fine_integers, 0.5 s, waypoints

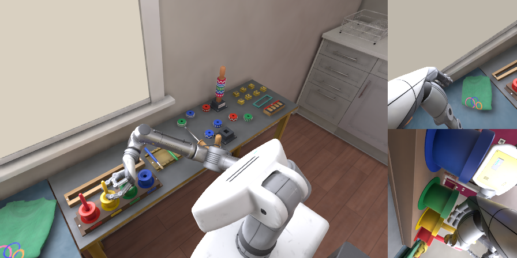R 566 85 109, 10 98 -19, -99 10 1, 28, tips 15 29 135, 26 72 136, 7 73 136, -11 44 71. L 548 423 338, 0 0 -100, -100 0 0, 104, tips 9 10 133, 25 -112 135, 7 -113 135, -11 -113 131. Base. Camera 21 223 895, 49 -53 -69, -71 -70 3
56555,8480,10881,-12624,14101,10501,2762,1489,2864,13489,2566,7236,13593,706,7257,13559,-1056,4359,7109,54774,42263,33815,22195,-22196,-7,10370,877,990,13310,2491,-11246,13485,652,-11256,13531,-1137,-11318,13131,0,0,0

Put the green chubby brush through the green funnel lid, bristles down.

56469,7163,11384,-12624,14099,10501,3211,1489,2564,13389,2566,7636,13493,706,7657,13458,-1054,4360,7124,54759,42261,33821,22189,-22192,0,10370,877,990,13310,2491,-11246,13485,652,-11256,13531,-1137,-11318,13131,2,6,2
